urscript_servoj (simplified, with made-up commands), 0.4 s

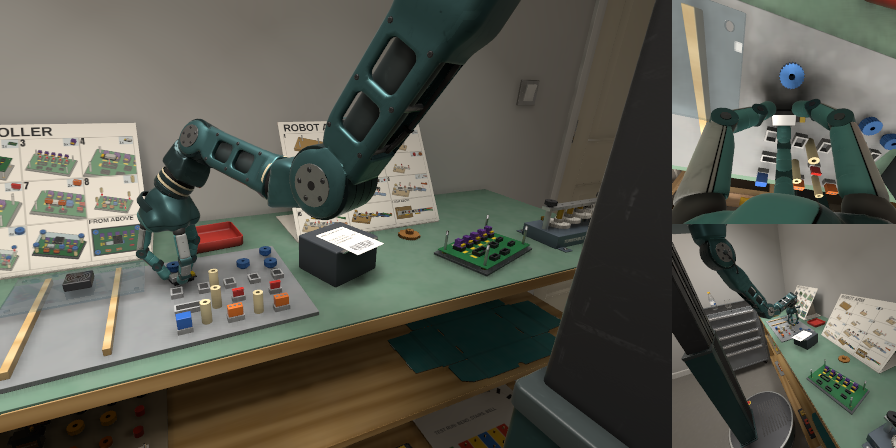R joints -27 26 74 30 -73 131, 497 270 31, 0 0 -100, -27 -96 0, 24, tips 0 -20 152, 18 10 153, -18 10 153. Torso joints 755. Base. Camera -167 290 365, 83 -43 -36, -45 -89 3
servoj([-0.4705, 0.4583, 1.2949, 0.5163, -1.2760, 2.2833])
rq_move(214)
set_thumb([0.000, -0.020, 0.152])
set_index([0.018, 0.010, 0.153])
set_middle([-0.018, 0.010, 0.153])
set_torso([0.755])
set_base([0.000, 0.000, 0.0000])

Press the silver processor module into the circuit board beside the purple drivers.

servoj([-0.4717, 0.4593, 1.3377, 0.5095, -1.3138, 2.3066])
rq_move(251)
set_thumb([0.000, -0.004, 0.144])
set_index([-0.003, -0.002, 0.140])
set_middle([0.006, -0.003, 0.138])
set_base([0.000, 0.000, -0.0001])
